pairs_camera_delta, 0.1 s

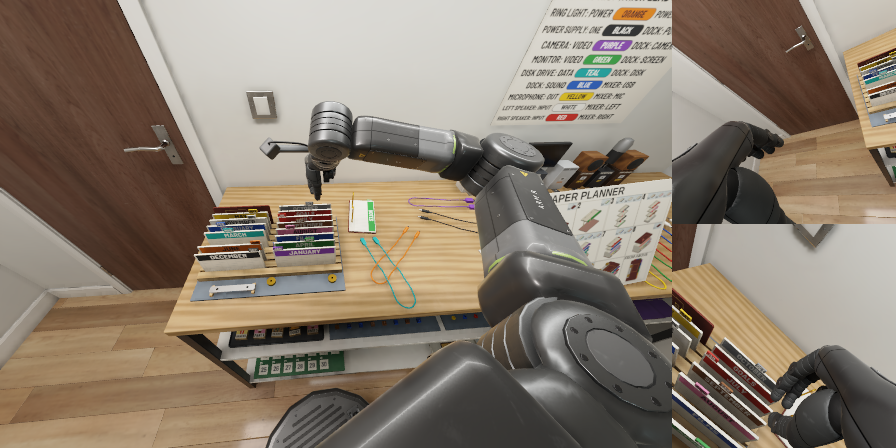R -49 -81 571, -1 70 71, -23 -69 68, 9, tips 15 35 125, 24 59 125, 6 59 125, -10 40 66, -21 39 59. L -430 85 54, -2 70 71, 50 62 -60, 96, tips 15 12 123, 21 -106 124, 4 -106 125, -13 -107 122, -28 -104 102. Base. Head -30 44. Camera 582, 2 -70 -71

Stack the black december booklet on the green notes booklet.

R: position x=+0 y=+0 z=+0 grip=+1 thumb thumb_x=+0 thumb_y=+0 thumb_z=+0 index index_x=+0 index_y=-1 index_z=+0 middle middle_x=+0 middle_y=+0 middle_z=+0 ring ring_x=+0 ring_y=+0 ring_z=+0 little little_x=+1 little_y=+0 little_z=-1 | L: position x=+0 y=+0 z=+0 | base forward=+0 left=+0 turn_left=+0.0 | head pan=+0.3 tilt=+0.0
